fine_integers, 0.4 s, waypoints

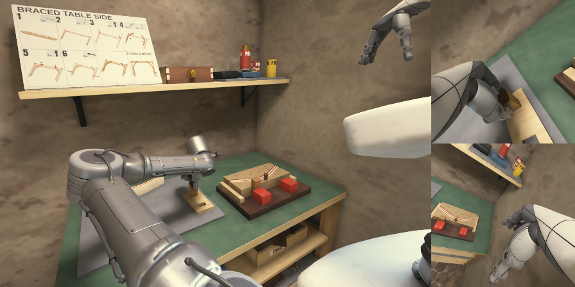R 469 -322 560, 0 0 -100, 100 0 0, 104, tips 9 -10 133, 25 112 135, 7 113 135, -11 113 131. L 738 225 79, 0 0 -100, -95 -33 0, 16, tips 15 -27 134, 16 -72 136, 7 -47 80, -11 -44 71. Base. Camera -45 267 525, 93 -18 -32, -20 -98 -3
46887,-32205,55993,-22188,-22201,12,10370,876,-998,13307,2489,11226,13491,651,11269,13534,-1137,11309,13134,73782,22505,7922,25573,-18227,-70,1631,1473,-2714,13394,1628,-7225,13569,675,-4705,7994,-1077,-4366,7106,0,0,0

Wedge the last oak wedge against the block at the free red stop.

46881,-32185,56000,-22199,-22211,4,10370,877,-993,13308,2491,11222,13493,655,11266,13535,-1140,11305,13136,73780,22477,7908,25525,-18347,-28,0,1589,-3773,13208,1776,-6022,13245,666,-4722,8023,-1078,-4326,7038,8,2,-3
